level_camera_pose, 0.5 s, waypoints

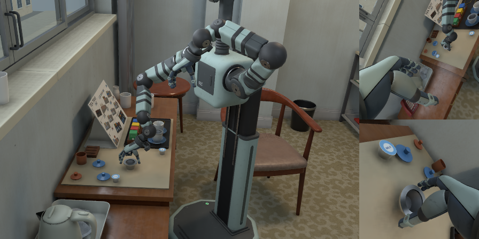R -213 1011 1632, 0 100 0, -100 0 1, 80, tips 12 -7 104, 20 86 105, 5 86 105, -8 34 55. L 38 478 1351, 16 98 -6, 92 -17 -35, 70, tips 13 2 105, 17 -81 105, 3 -81 105, -11 -81 102. Base. Camera 1678, 2 42 91, 100 -4 0
R447753658500600500400500501080t500500500i500500500m500500500r500500500 L509620588516598494592483465070t500500500i500500500m500500500r500500500 B500500500

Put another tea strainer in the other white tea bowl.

R447753658500600501400500501050t500512501i500490500m500490500r500500499 L509620588516599495592483465071t500501500
